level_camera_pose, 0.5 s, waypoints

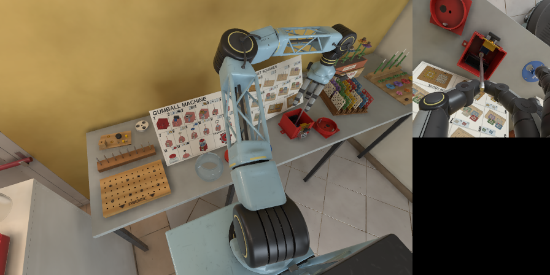R 510 664 769, -1 100 0, -63 0 -77, 0, tips 0 -11 175, 30 95 176, 0 9 177, -30 95 176. Base. Camera 921, 0 80 60, 100 0 0
R628666442499600500437500423000t500500500i500500500m500500500r500500500 B500500500

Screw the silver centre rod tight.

R628666442499600499434499425000t500512495m500483492r500501500
